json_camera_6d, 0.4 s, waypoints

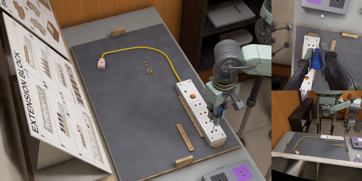R 248 77 1173, 4 66 75, -87 39 -29, 13. Base. Camera 1124, -2 -65 -76
{"arm": {"position": [0.248, 0.077, 1.173], "rotation": [0.485, 0.642, -0.593, -0.873, 0.390, -0.291], "gripper": 0.013}, "base": [0.000, 0.000, 0.000]}

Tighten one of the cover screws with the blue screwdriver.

{"arm": {"position": [0.248, 0.078, 1.175], "rotation": [0.553, 0.610, -0.567, -0.832, 0.442, -0.336], "gripper": 0.005}, "base": [0.000, 0.000, 0.000]}
